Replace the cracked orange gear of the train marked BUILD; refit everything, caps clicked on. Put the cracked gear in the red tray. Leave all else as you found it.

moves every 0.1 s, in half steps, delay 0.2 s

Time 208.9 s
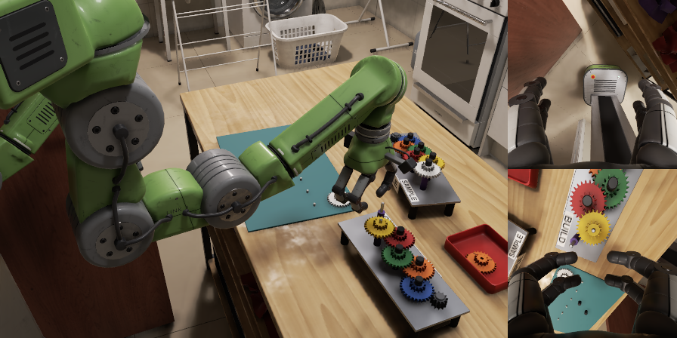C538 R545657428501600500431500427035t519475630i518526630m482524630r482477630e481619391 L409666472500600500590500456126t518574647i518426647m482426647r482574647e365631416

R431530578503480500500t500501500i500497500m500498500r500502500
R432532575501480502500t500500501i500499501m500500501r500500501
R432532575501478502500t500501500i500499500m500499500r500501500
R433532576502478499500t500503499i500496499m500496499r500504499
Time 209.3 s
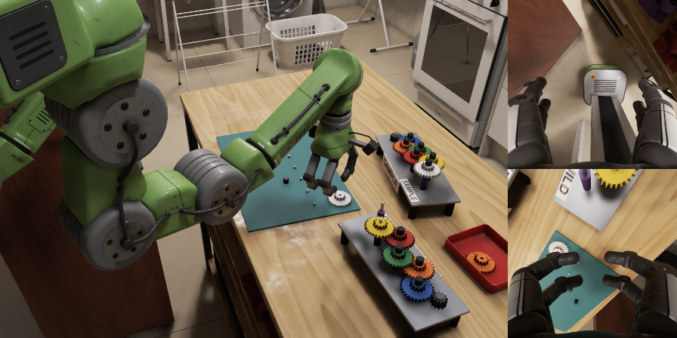C538 R531662445500600500443500418029t519477630i518522630m482521630r482479630e477623395 L409666473500600500590500456126t518574647i518426647m482426647r482574647e365631416

R433532579503480500500t500504500i500497500m500498500r500501500
R433530579501480502500t500502499i500497499m500497499r500503499
R434528578501480502500t500500501i500500501m500501501r500499501
R433530576503480500500t500501500i500498500m500498500r500502500
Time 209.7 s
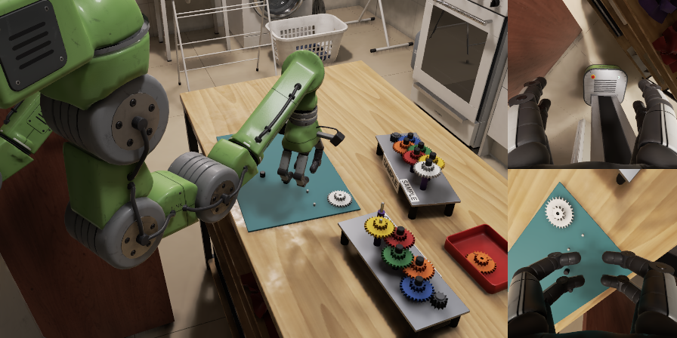C538 R517669461500600499457500410023t519480630i518519630m482518630r482481630e473627402 L409666473500600500590500456126t518574647i518426647m482426647r482574647e365631416

R433530576503480500500t500504499i500494498m500494498r500506498
R436532574503480500500t500501500i500500501m500501500r500499500
R440532569503480500500i500502501r500498501
R451526554503484500500m500504502
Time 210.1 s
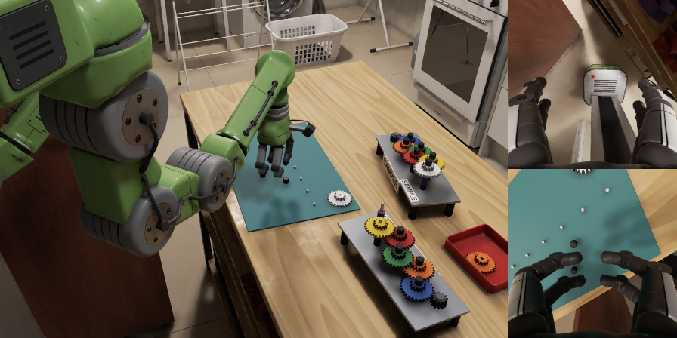C538 R503676478500600499470499405018t519482630i518516629m482515629r482484629e471629411 L409666473500600500590500456126t518574647i518426647m482426647r482574647e365631416

R466518540503490500500m500502501
R483508521503494500500
R494502505
hold
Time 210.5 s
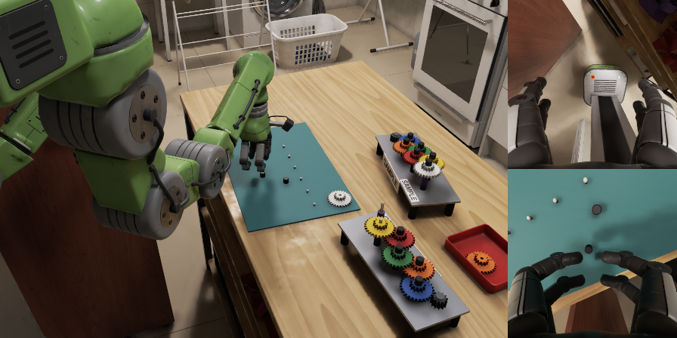C538 R494681489500600499480499402022t519481630i518519631m482519630r482481631e469629417 L409666473500600500590500456126t518574647i518426647m482426647r482574647e365631416

R500498497
hold
hold
hold
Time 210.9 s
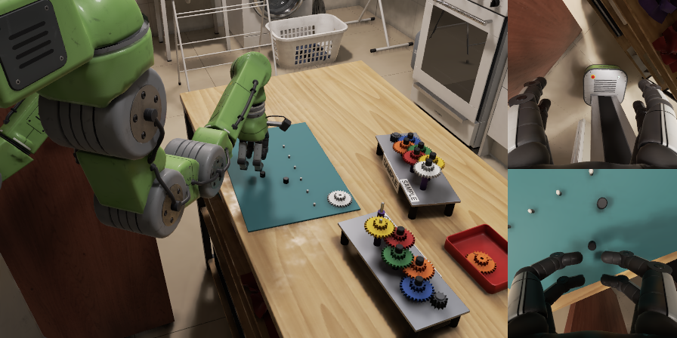C538 R494681489500600500481500402022t519481630i518519631m482519631r482481631e469630417 L409666473500600500590500456126t518574647i518426647m482426647r482574647e365631416

R502500499
hold
hold
R500498497
hold
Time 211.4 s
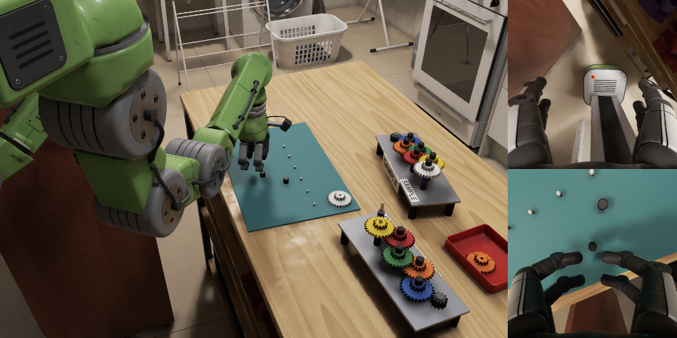C538 R494682489500600500481500402022t519481630i518519631m482519631r482481631e469630417 L409666473500600500590500456126t518574647i518426647m482426647r482574647e365631416

R499504498
R499522498
R499536498
R500540497
R499534498t500505500i500495500m500496500r500504500
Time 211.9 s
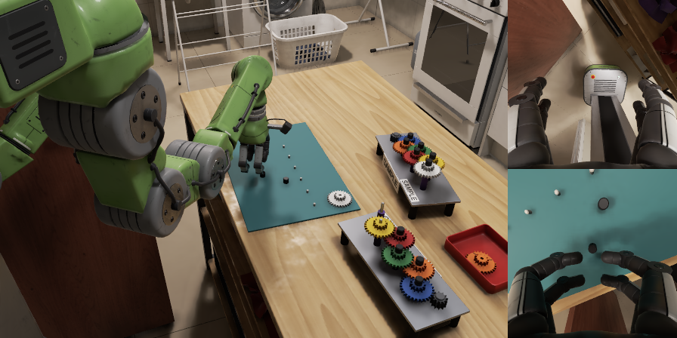C538 R494686489500600500481500402022t519481630i518519631m482519631r482481631e469631416 L409666473500600500590500456126t518574647i518426647m482426647r482574647e365631416

R499522498t500506500m500495500r500505500
R498508497i500495500m500495500r500505500
R500500497t500503500i500495500m500495500r500505500
Rt500502500i500495500m500495500r500505500
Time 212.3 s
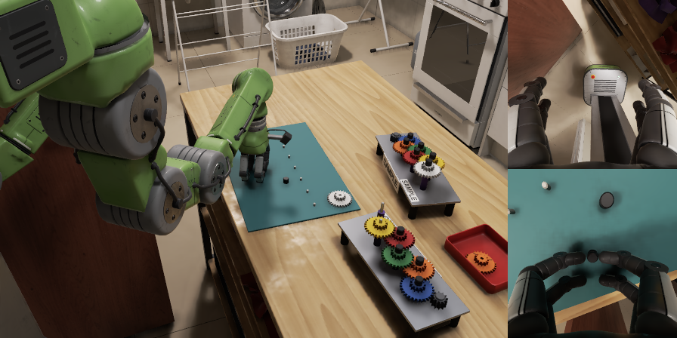C538 R494691489500600500481500402013t519486630i518515631m482515631r482485631e469633416 L409666473500600500590500456126t518574647i518426647m482426647r482574647e365631416

Rt500498500i500499500m500495500r500505500
Ri500500499m500495500r500505500
Rm500495500r500505500
Rt500499500m500495500r500505500
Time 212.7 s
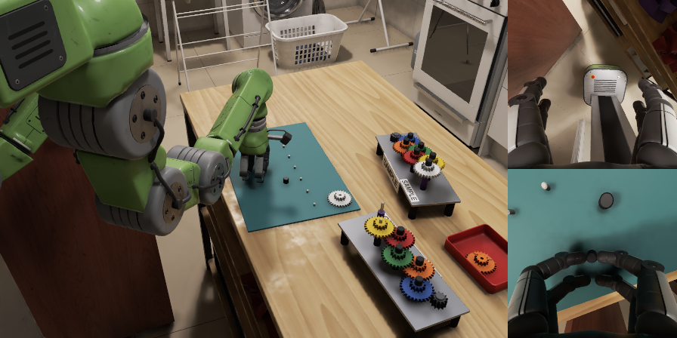C538 R494691489500600500481500402012t519485631i518513631m482510631r482491631e469633416 L409666473500600500590500456126t518574647i518426647m482426647r482574647e365631416

Rt500502500i500497499m500499499r500502499
Rt500505498i500494497m500496497r500504497
Rt500506498i500492497m500494496r500506496
hold
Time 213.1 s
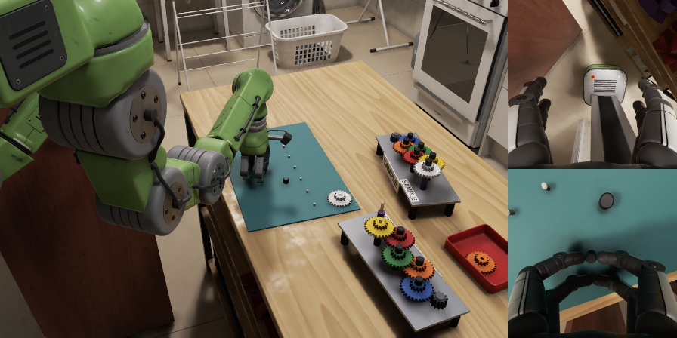C538 R494691489500600500481500402011t519485631i518512630m482507630r482494630e469633416 L409666473500600500590500456126t518574647i518426647m482426647r482574647e365631416

Rt500505498
Ri500493497
R499492498
R499476498
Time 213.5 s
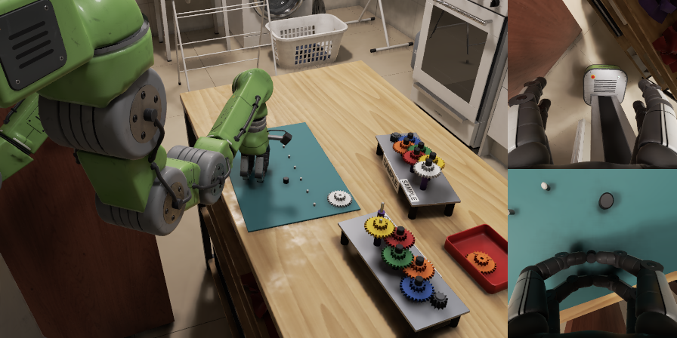C538 R494691489500600500481500402009t519486631i518512630m482506630r482494630e469633416 L409666473500600500590500456126t518574647i518426647m482426647r482574647e365631416

R501460494
R507450487500502500500
R520450471500506500500
R540454450500512500500
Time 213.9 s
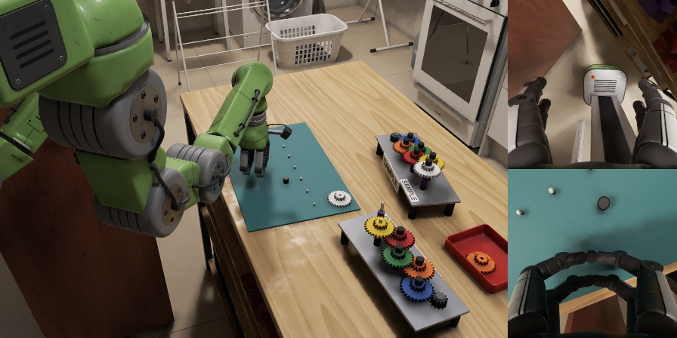C538 R495684488500600500480500402009t519486631i518512630m482506630r482494630e469631415 L409666473500600500590500456126t518574647i518426647m482426647r482574647e365631416

R553460435500516500500
R561464426497516500500
R563466422497516500500
R564466420498518501500
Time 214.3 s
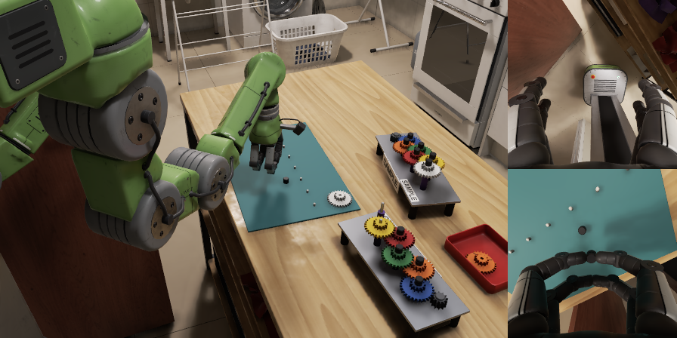C538 R505676476500600501471501404009t519486631i518512630m482506630r482494630e471630408 L409666473500600500590500456126t518574647i518426647m482426647r482574647e365631416

R562468420498518501500
R562470420497518500500
R563468422497518500500
R564466420497518500500
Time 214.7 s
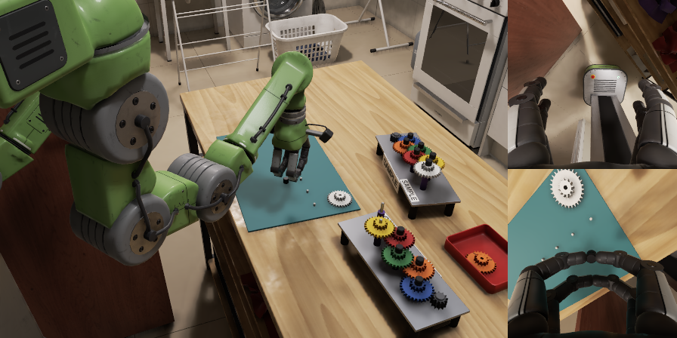C538 R518669460500600501459501409009t519486631i518512630m482506630r482494630e474628400 L409666473500600500590500456126t518574647i518426647m482426647r482574647e365631416

R564466420497518500500
R563466419499518498500
R562468420500518500500
R562470420498518501500
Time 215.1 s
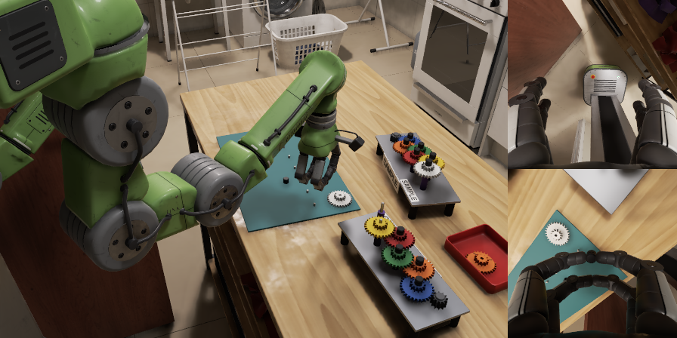C538 R532662444500600501448501415009t519486631i518512630m482506630r482494630e477623394 L409666473500600500590500456126t518574647i518426647m482426647r482574647e365631416

R563478422497518500500
R561490423499516498500
R553502432499514498500
R538506449499512498500
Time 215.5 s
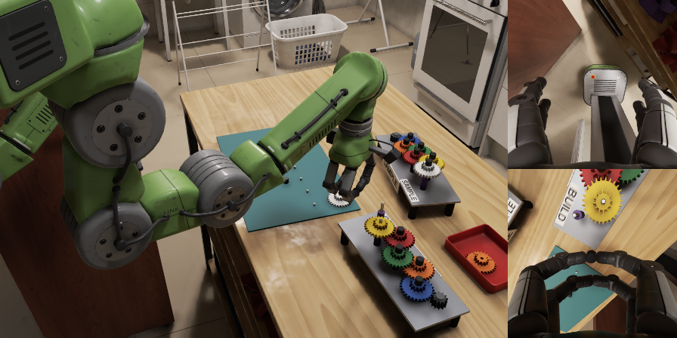C538 R545658427500600501437500422009t519486631i518512630m482506630r482494630e482620390 L409666473500600500590500456126t518574647i518426647m482426647r482574647e365631416

R525504467499508498500
R510500484
hold
hold
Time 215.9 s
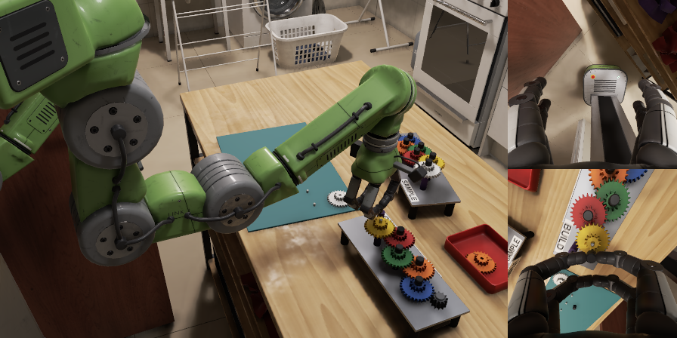C538 R551659420500600500433500426009t519486631i518512630m482506630r482494630e485620388 L409666473500600500590500456126t518574647i518426647m482426647r482574647e365631416

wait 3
R497498500
R494498499
Re494478499
hold
